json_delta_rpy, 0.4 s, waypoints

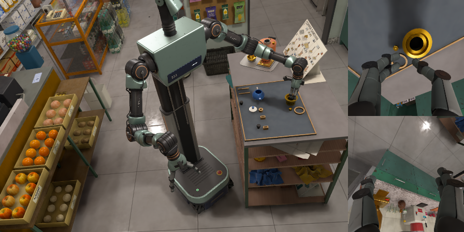R 521 -349 1143, 29 0 -96, 0 100 0, 126, tips 0 -75 146, 12 74 147, -12 74 147. L 413 587 972, 0 0 -100, -30 95 0, 25, tips 0 22 145, 12 -20 147, -12 -20 146. Base. Camera 1176 -618 2268, -64 30 -70, 57 80 -19

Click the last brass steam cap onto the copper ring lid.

{"right": {"position": {"x": -0.4, "y": 0.6, "z": 0.5}, "rotation": {"roll": -0.1, "pitch": 0.0, "yaw": 0.0}, "thumb": {"thumb_x": 0.0, "thumb_y": 0.1, "thumb_z": 0.0}, "index": {"index_x": 0.0, "index_y": -0.1, "index_z": 0.0}, "middle": {"middle_x": 0.0, "middle_y": -0.1, "middle_z": 0.0}}, "left": {"position": {"x": 7.1, "y": -27.2, "z": -42.5}, "rotation": {"roll": 0.2, "pitch": -0.1, "yaw": -25.4}, "grip": 0.19, "thumb": {"thumb_x": 0.0, "thumb_y": -0.1, "thumb_z": -0.5}, "index": {"index_x": 0.0, "index_y": 0.2, "index_z": -0.7}, "middle": {"middle_x": 0.0, "middle_y": -0.1, "middle_z": -0.1}}, "base": {"forward": -0.1, "left": 0.0, "turn_left": 0.0}}
